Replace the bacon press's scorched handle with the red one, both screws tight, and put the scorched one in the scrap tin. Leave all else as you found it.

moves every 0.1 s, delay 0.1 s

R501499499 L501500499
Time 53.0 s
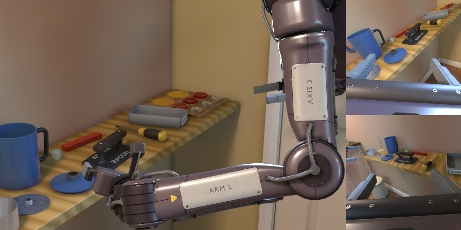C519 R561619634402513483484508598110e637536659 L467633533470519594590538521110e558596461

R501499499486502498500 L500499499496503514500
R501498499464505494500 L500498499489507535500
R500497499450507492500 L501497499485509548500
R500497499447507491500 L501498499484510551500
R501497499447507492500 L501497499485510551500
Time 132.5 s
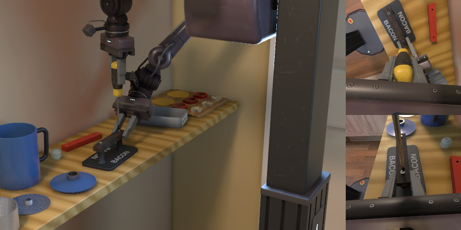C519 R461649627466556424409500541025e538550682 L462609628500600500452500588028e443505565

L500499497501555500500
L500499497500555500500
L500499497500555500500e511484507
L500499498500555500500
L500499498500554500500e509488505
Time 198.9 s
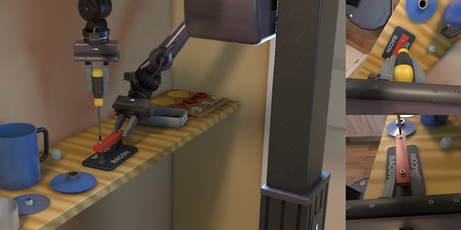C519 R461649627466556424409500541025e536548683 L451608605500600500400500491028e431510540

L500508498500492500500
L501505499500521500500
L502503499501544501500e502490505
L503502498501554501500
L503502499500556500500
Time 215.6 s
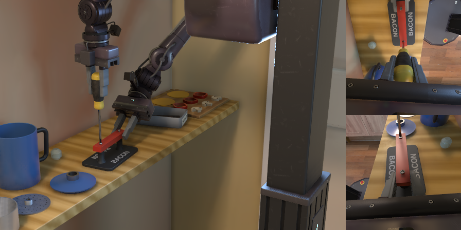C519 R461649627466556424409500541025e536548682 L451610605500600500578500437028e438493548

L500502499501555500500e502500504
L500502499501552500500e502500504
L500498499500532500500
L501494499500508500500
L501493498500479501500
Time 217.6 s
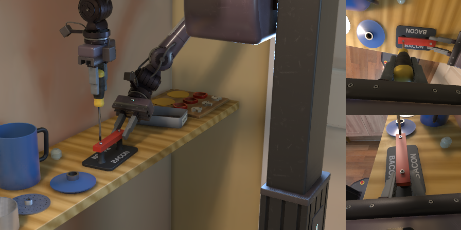C519 R461649627466556424409500541025e536548683 L452609605500600500531500595028e431511540

L501499500500445500500e501498503
L501499499500445500500e500500501
L500499499500445500500e500503500
L500500499500445500500e501500503
L500499499500445500500
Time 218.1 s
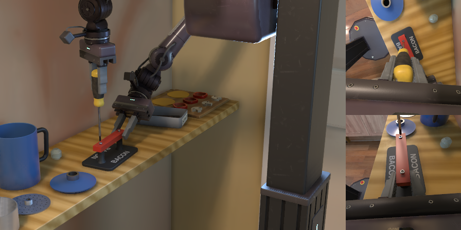C519 R461649627466556424409500541025e536548682 L451609605500600500433500574028e431511540

L500498500500445500500e501498503
L500500498500445500500
L500499499500449500500
L500504498500468500500
L500508498500493500500
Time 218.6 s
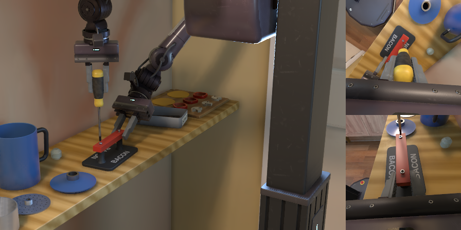C519 R461649627466556424409500541025e536548682 L451609605500600500402500481028e431513540

L501506498500522500500
L501503499500544500500
L501503499500553500500
L501502498500556500500e503487507
L502502498501556501500
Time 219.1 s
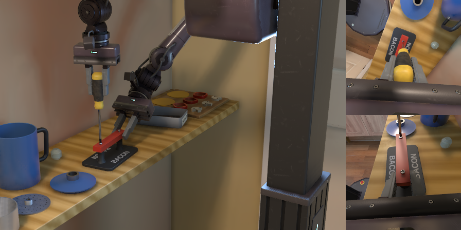C519 R461649627466556424409500541025e536548682 L451610605501600500403501525028e431512541

L502503498501556501500
L501503498500556500500e504487508
L500503498500556500500
L501503497501556500500
L501503497501556501500e505487507
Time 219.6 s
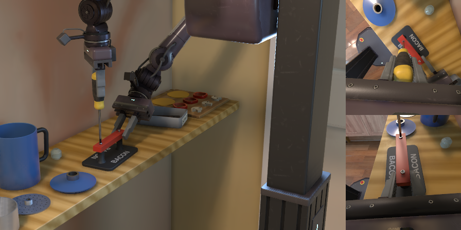C519 R461649627466556424409500541025e536548682 L452610605501600500474500597028e433504544

L500503498500556501500
L500503498500556500500e507484509
L499503498501556500500
L500503498501557501500
L500503498501557501500e504495506
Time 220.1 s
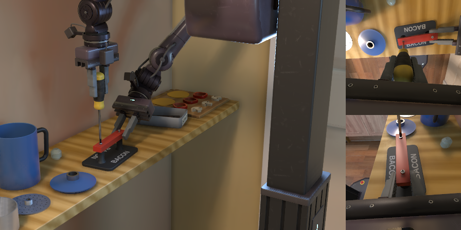C519 R461649627466556424409500541025e536548682 L451610605501600500570500571028e436495547

L499503498500556500500e502499504
L499503498500556500500e500502501
L499503498501556500500e499504500
L499503499501556500500e500502502
L499503499501556500500e499503501
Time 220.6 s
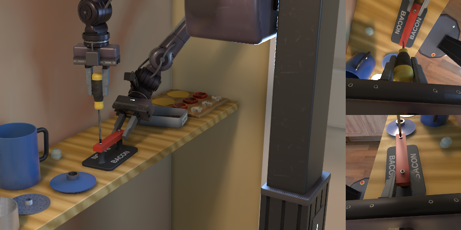C519 R461649627466556424409500541025e536548682 L451610604500600500597500474028e437493548

L500503499501556500500e500503502
L500503499501556501500e500503502
L500503500500556501500
L500503500500552500500
L500503499500533500500
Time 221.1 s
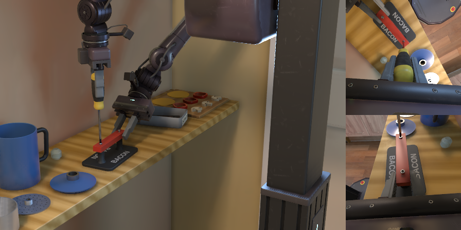C519 R461649627466556424409500541025e536548682 L451611605500600500526500404028e438492549

L501503498501513501500
hold
hold
L500498499
L500494499500496500500
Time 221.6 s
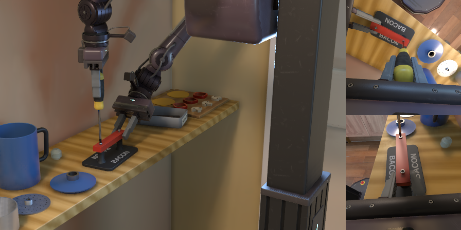C519 R461649627466555424409500541025e536548682 L451611605500600500497500400028e440489551

L500494498500477500500
L501497497500457500500
L502499497500447500500
L501499498500445500500
L501499498500445500500
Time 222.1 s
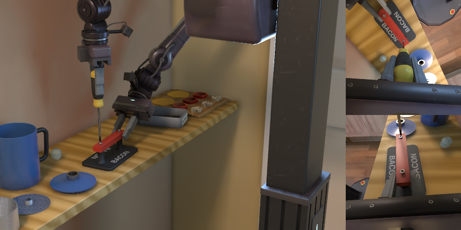C519 R461649627466555424409501541025e536548682 L451609605500600500550500413028e437493547

L501499498500445500500
L502500498500445500500e495515496
L502500498500445501500
L502499498500445501500
L501499499500445500500
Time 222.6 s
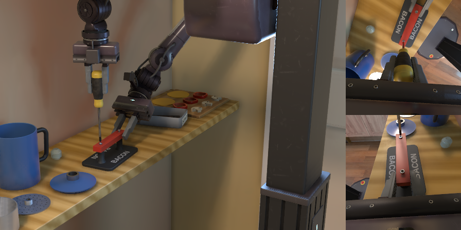C519 R461649627466555424409500541025e536548682 L451609604500600500600500500028e433501543

L501499499500445500500
L502500499500445500500e498511498
L502500499500445500500
L501499500500445501500
L501499500500445501500e499507500
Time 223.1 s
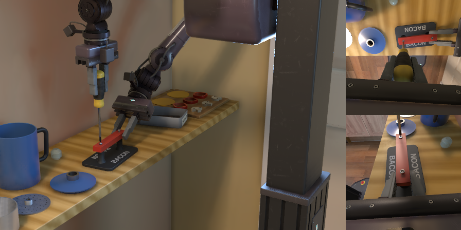C519 R461649627466555424409500541025e536548683 L452609605500600500550500587028e431509541

L501499499500445500500e500501501
L501499499500445500500e500502501
L500499500500445500500e500500501
L500500500500446500500e499502500
L500499499500445500500e500499501
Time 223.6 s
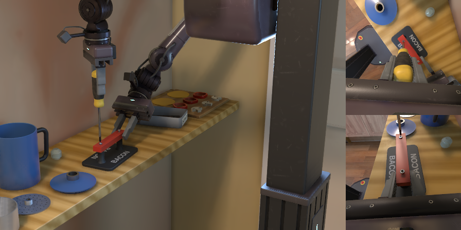C519 R461649627466555424409500541025e536548683 L451609605500600500450500586028e431511540

L500499498500445500500e500500500
L500499499500445500500e500500500
L500499499500445500500e500500501
L500500499500449500500
L500504498500468500500
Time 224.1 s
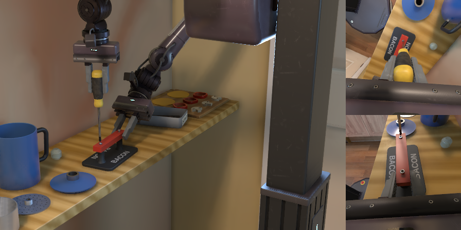C519 R461649627466555424409501541025e536548683 L451609605500600500400500500028e431511540

L500508497
L501506499
L501504499500500501500
hold
L500504498
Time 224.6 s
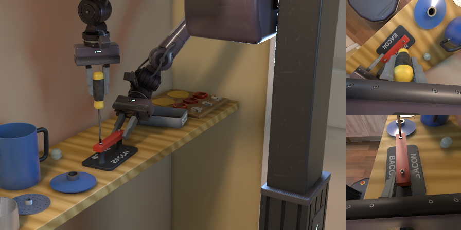C519 R461649627466556424409500541025e536548682 L451610605500600500404500472028e431514541

L500504498501504500500
L500505498501524500500e501495502
L500506498501545500500e502490505
L501506498500554500500e502490506
L502505498500556501500e503490508
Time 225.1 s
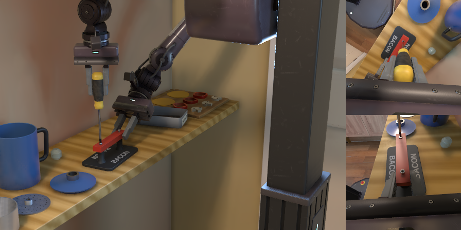C519 R461649627466555424409500541025e536548682 L451611605501600500400501505028e431511541

L502505497501556501500e503490506
L501505497501556500500e504489507
L501505497500557500500e504487507
L501505497500557500500e505487508
L501505497501557500500e505487507
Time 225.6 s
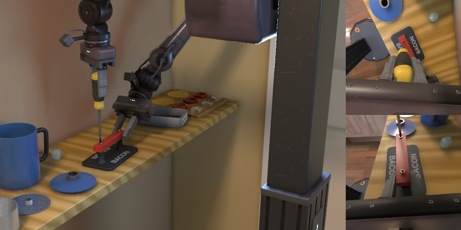C519 R461649627466555424409501541025e536548682 L452611605500600500454500589028e433503544

L501505497501558501500e506487508
L500505497501558501500e507488510
L500505497501556500500e507488509
L500505497500543500500
L500505498500530501500
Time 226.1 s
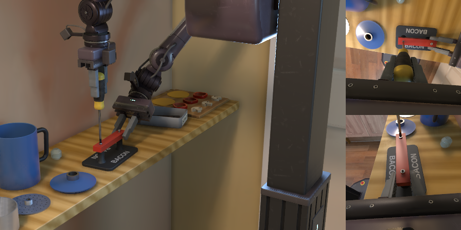C519 R461649627466555424409501542025e536548682 L451611605501600500550500586028e437495547

L500505497501524501500e500503502
L500505497501523500500e497508499
L500505497501523500500e498506500
L500505498501523500500
L500505498500523501500
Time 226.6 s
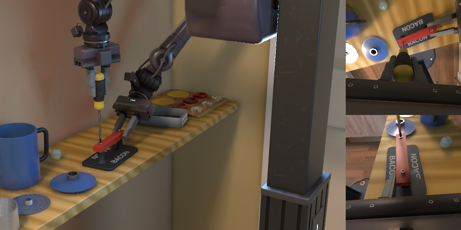C519 R461649627465555424409500542025e536548682 L451611604501600500581500559028e437494548

L500505498500523501500e501503504
L500505498501523500500e498507500
L499505497501523500500e499505501
L500505497501523500500
L500505498500524501500
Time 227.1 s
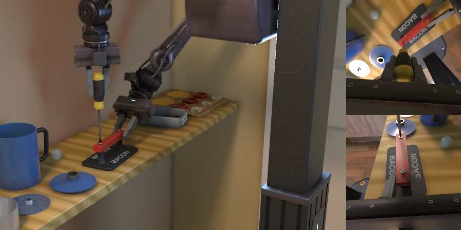C519 R462649627465555424409500542025e536548682 L451611604501600500596499528028e437494548

L500505498500524501500e500503503
L500505498500524501500e498507501
R500500499500500500500 L500500499500497500500e501499502
hold
hold
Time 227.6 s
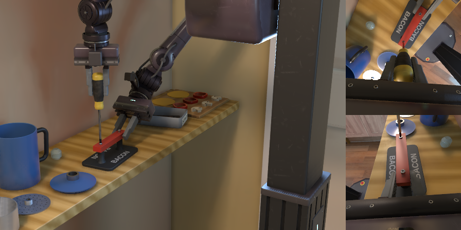C519 R462649627465555424409500542025e536548682 L451611605500600500600500507028e437493548

hold
hold
L500499498
L501499498
L501496498
L501493498
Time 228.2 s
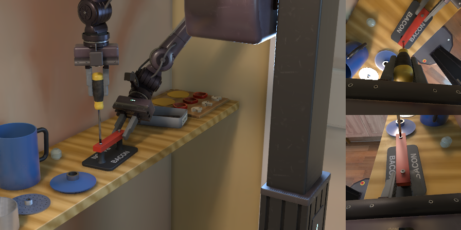C519 R461649627465555424409500542025e536548682 L451611605500600500599500510028e437493548

L500491498
L500489499500499500500
L502489503500497500500
L506490509500496500500
L511489521500492500500
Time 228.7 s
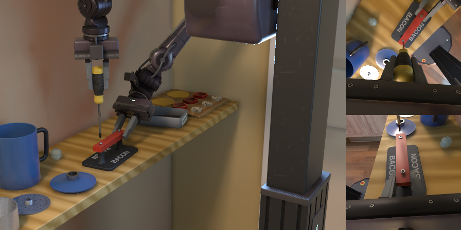C519 R461649627466555424409500542025e536548682 L451606605500600500599500512028e438490547

L515489531500489501500
L518493537501488501500
L519498537501488500500
L514500528500491500500
L509501517500491500500
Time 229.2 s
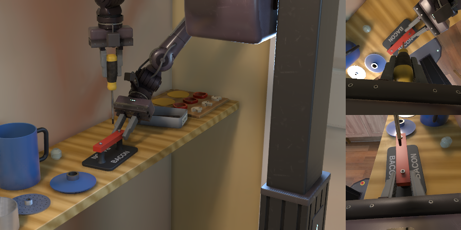C519 R461649627466555424409500542025e536548682 L459602622500600500595500531028e443493560

L504500507501476500500e502508507
L502499501501459500500
L501499498501452500500
L500500498500451500500
L501500499500451500500
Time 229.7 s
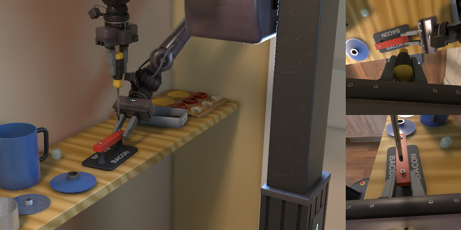C519 R461649627466555424409500542025e536548682 L462602627500600501564500577028e443499563

L501499500500450500500e497514500
L500499500500450500500
L500499499500450500500e499505500
L500499499500450500500e501502502
L501499499500450500500e502500503
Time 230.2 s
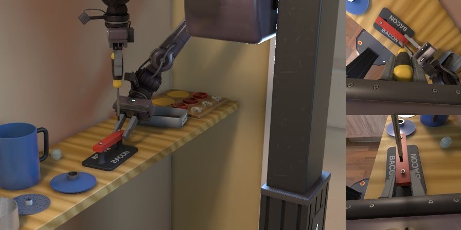C519 R461649627465555424409500542025e536548682 L462602628500600500475500597028e441505562

L501500499500451500500e500503501
L500499499500451500500e500499500
L499499499500450500500e499501499
L499499499500450500500e501499501
L499500498500450500500e500500500
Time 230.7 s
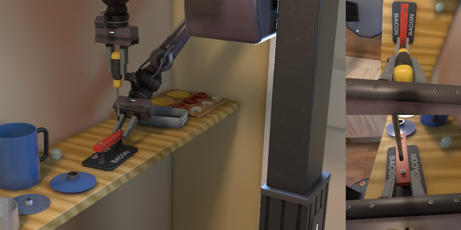C519 R461649627465555424409500542025e536548682 L462602628500600500407500536028e441506562

L500499498500450500500e500500500
L500499498501450500500e499502499
L500499498501454500500
L500499498500471500500
L500499499500490500500
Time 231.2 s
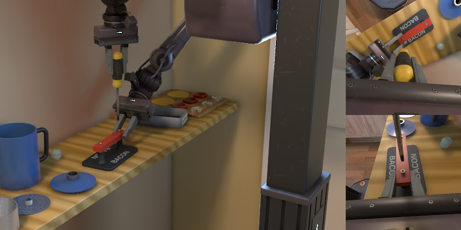C519 R461649627465555424409500542025e536548682 L461602628500600500415500447028e441507562

L500499499
L500500498500500500500
L501501498
L501510497
L502520497
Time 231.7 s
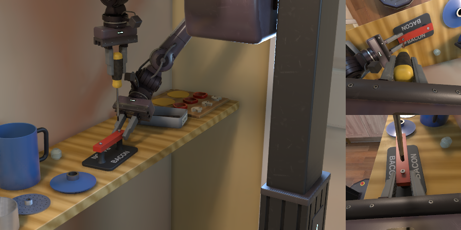C519 R461649627465555424409500542025e536549682 L461603628500600500420500439028e440508562

L502519498
L501512499500504500500
L500505499500523500500e502495503
L501503498500544500500e505489506
L501503498500554500500
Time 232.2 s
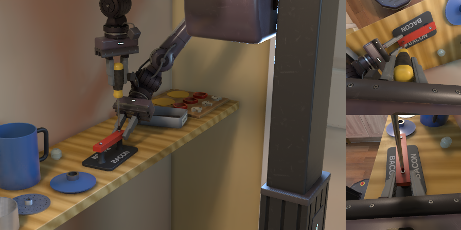C519 R461649627465555424409500542025e536549682 L461610628500600500412500452028e441511563

L501503498500555500500e507485507
L501503497500555500500
L502503497500556500500
L502503497500556500500e510484508
L502503497500556500500
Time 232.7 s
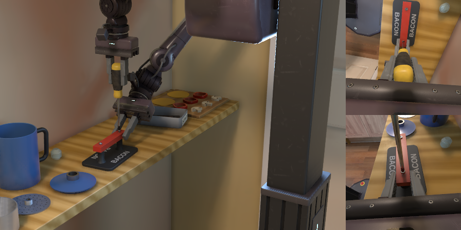C519 R461649627465555424409500542025e536549682 L462610628500600500413500550028e444502566

L501503497500556500500
L501502497500556500500
L501502497500556500500e506495505
L501502497500556500500e502501503
L501502496500556500500e499503500
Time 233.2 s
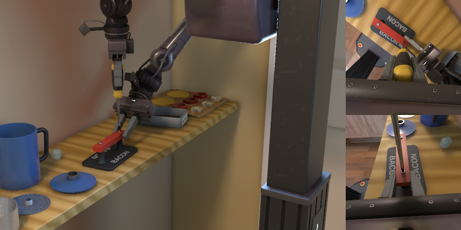C519 R461649627465555424409500542025e536549682 L462610628500600500500500600028e449494568

L500502496500555500500e499504500
L500502496500556500500e500503501
L500502497500556500500e501502502
L500502497499556500500e500503502
L500502497499556500500e500504502
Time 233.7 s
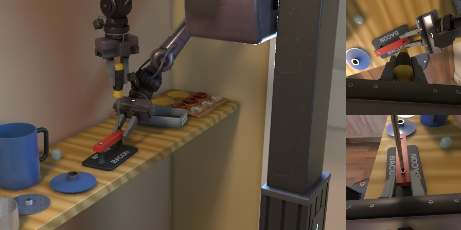C519 R461649627465555424409500542025e536549682 L462610627500600501587500550028e449494568

L500502497500556500500e501502502
L500502497500555500500e501502502
L500502497500555500500e500503502
L500502498499556500500e500504502
L500502498499556500500e502502503
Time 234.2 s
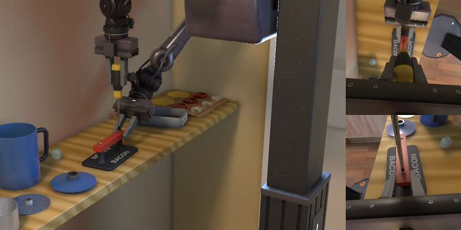C519 R461649627465555424409500542025e536549682 L461610627500600501587500450028e449494568

L500502498500556500500e502502503
L500502498500556500500e500504502
L500501498500552500500
L500497498500532500500
L501493498499508501500
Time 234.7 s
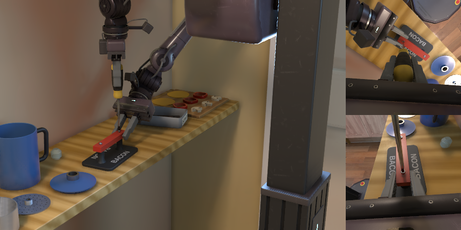C519 R461649627465555424409500542025e536549682 L461610628500600501502501400028e449493568

L501493498499479500500
L501497498500456500500
L500499497500447500500
L500499497500446500500
L500499498500445500500
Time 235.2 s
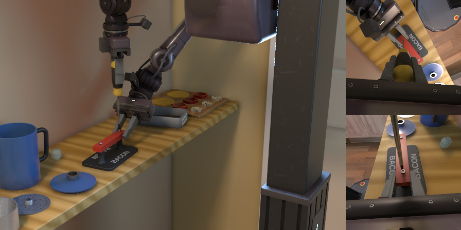C519 R461649627465555424409500542025e536549682 L461608627500600500545500411028e447496567

L501499499500445500500
L502499498500445500500
L502500498500445500500e495514497
L501500499500445501500
L501499499500445501500
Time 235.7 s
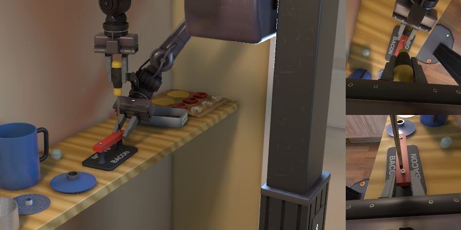C519 R461649627465555424409500542025e536549682 L462608627501600500600499495028e442505563

L501499498500445500500
L501499498500445500500e498507498
L501499499500445500500e501502502
L501499500500446500500e502499503
L501500500500445500500e501503502
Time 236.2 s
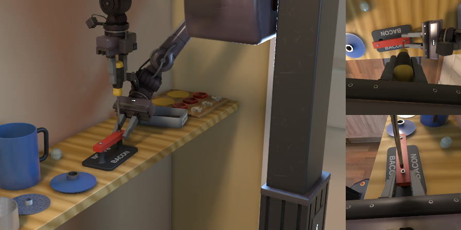C519 R461649627465555424409500542025e536549682 L462608627500600500555500584028e441511562

L501500499500445500500e500502500
L500499499500445500500e500501500
L500499499500445500500e501499501
L500499499500445500500e502499503
L500499499500445500500e501501502
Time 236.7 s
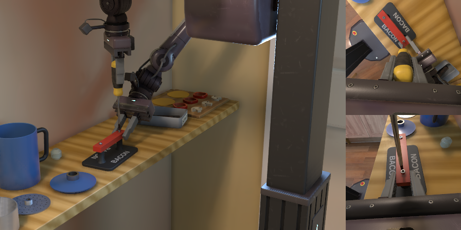C519 R461649627465555424409500542025e537549683 L462608628500600500455500589028e441511562

L500499499500445500500e502499503
L500500499500445500500e500503500
L500499499500445500500e500502500
L500500498500449500500e500503501
L499503499500468500500
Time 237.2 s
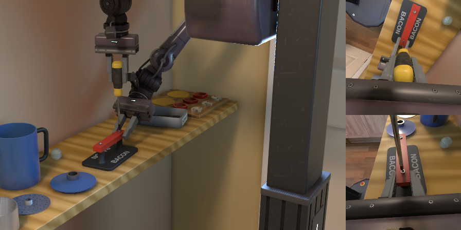C519 R461649627465555424409500542025e537549683 L462608628500600500400500506028e441511562

L500508498
L501506498500498500500
hold
hold
L501502498500524500500
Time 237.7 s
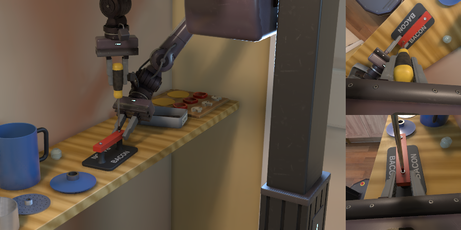C519 R461649627465555424409500542025e536548682 L461610628500600500403500477028e441513563

L501503498500547500500
L502503498500555500500e506485507
L502503498500556500500
L502503498500557500500
L501503497500557500500e507484506
